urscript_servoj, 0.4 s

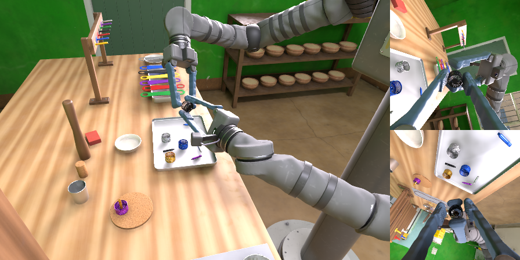R joints 40 46 -26 90 -118 101 56, 575 -242 944, 14 69 -71, -86 -27 -43, 39. L joints 35 6 -52 80 -85 28 -13, 569 -221 943, 30 -95 0, -42 -14 90, 28. Camera 747 346 1308, -27 -76 -60, -95 32 2
servoj([0.6899, 0.7996, -0.4578, 1.5718, -2.0629, 1.7679, 0.9775]) # right
rq_move(176) # right
servoj([0.6023, 0.1130, -0.9010, 1.4045, -1.4878, 0.4956, -0.2291]) # left
rq_move(197) # left

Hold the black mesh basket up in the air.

servoj([0.8673, 0.7983, -0.7356, 1.6207, -2.2372, 1.8064, 0.6875]) # right
rq_move(219) # right
servoj([0.6084, 0.3147, -0.9599, 1.5847, -1.5988, 0.4976, -0.4320]) # left
rq_move(206) # left
